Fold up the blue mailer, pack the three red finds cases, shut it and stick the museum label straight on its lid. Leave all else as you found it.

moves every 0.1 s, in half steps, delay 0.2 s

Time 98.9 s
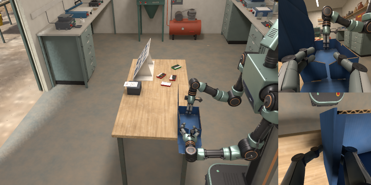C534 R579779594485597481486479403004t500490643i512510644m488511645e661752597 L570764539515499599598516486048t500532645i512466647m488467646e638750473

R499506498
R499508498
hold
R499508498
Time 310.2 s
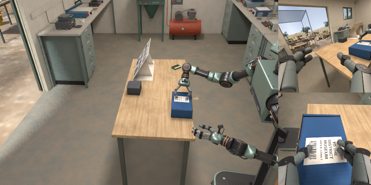C534 R571761620479573435402488518066t500458645i512541647m488541646e654728624 L572731499424500565563527573065t500542645i512460647m488459646e690742434

Rt500499501
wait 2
R502496499t500490500i500508500m500509501
R500478497t500484500i500512500m500516501
R493458498501500504500t500486500m500515500
R484446500502500509500t500494500m500507500
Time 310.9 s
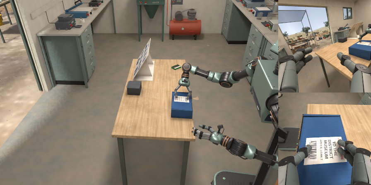C534 R571759620480573435402489518079t500451646i512546647m488548647e654728624 L572732499424500565563527573065t500542645i512460647m488459646e690742434

R474432500504498515500t500500499m500500499
R464420501504498520500t500502500
R460410502503498523500
R460404499505498525500
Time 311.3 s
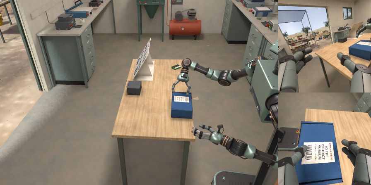C534 R565745621472572437404478517090t500446645i512552647m488554647e651724626 L572731499424500565563527573065t500542645i512460647m488459646e690742434

R465398498506498526500
R470406499505498525500
R483442498501498514500
hold
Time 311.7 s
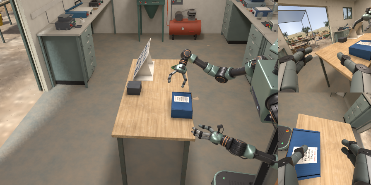C534 R556723621459568439410459514090t500446646i512553647m488553646e646718629 L572731499424500565563527573065t500542645i512460647m488459646e690742434

R502498499
hold
hold
hold
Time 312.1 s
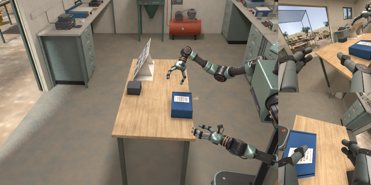C534 R556722621459568439410459514090t500446646i512553647m488553646e645717629 L572732499424500565563527573065t500542645i512460647m488459646e690742434

hold
hold
hold
hold
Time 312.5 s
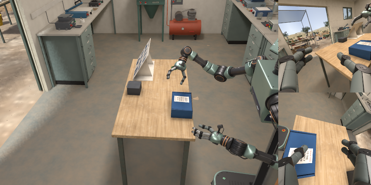C534 R556722621459568439410459514090t500446646i512553647m488553646e645717629 L572732499424500565563527573065t500542645i512460647m488459646e690742434

hold
hold
hold
hold
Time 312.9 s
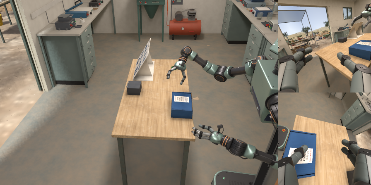C534 R556722621459568439410459514090t500446646i512553647m488553646e645717629 L572732499424500565563527573065t500542645i512460647m488459646e690742434

done
